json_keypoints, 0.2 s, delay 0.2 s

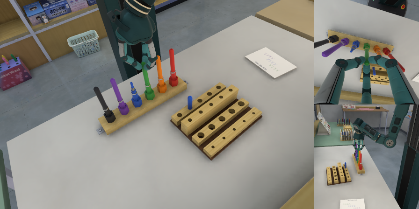R 321 -200 170, 1 0 -100, 33 94 0, 9, tips 0 -12 151, 12 7 151, -10 6 151. Camera 746 -411 546, -56 31 -77, 59 80 -11
{"arm": {"points": [320.1, -199.5, 289.7, 316.3, -213.3, 169.7, 325.9, -186.2, 169.7], "thumb": [0.0, -12.4, 151.2], "index": [11.8, 6.8, 150.9], "middle": [-10.4, 6.0, 151.1]}}

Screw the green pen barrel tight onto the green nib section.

{"arm": {"points": [321.6, -200.1, 289.9, 315.0, -215.6, 169.9, 327.5, -184.5, 169.9], "thumb": [0.0, -15.6, 151.6], "index": [13.1, 8.0, 151.1], "middle": [-11.8, 7.2, 151.3]}}
